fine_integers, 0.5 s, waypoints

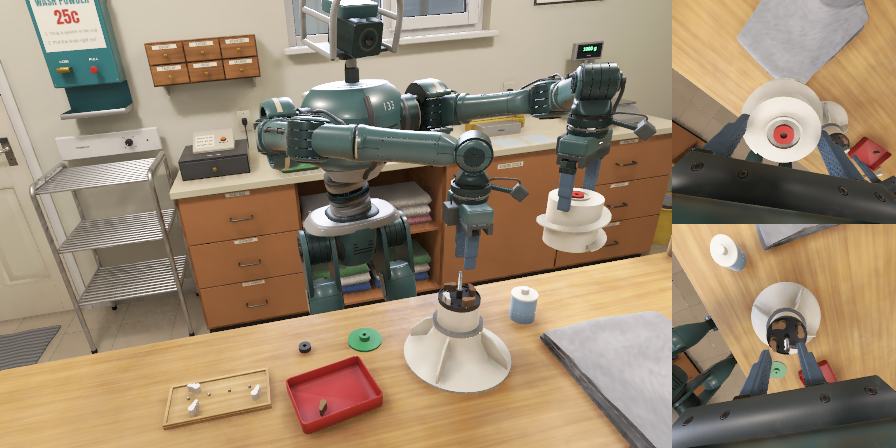R 532 28 1077, -1 -1 -100, 97 -23 -1, 36. L 561 246 1170, 0 1 -100, 37 -93 -1, 93. Base. Camera 1155 -410 1508, -87 26 -43, 32 95 -7
53179,2795,107650,24590,19515,-211,3597,56134,24586,117022,-30778,-5937,-70,9255,0,0,0

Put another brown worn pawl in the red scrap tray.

53050,4665,101013,23652,20625,-256,3597,56139,24562,117081,-30778,-5938,-74,8467,-10,-1,-1
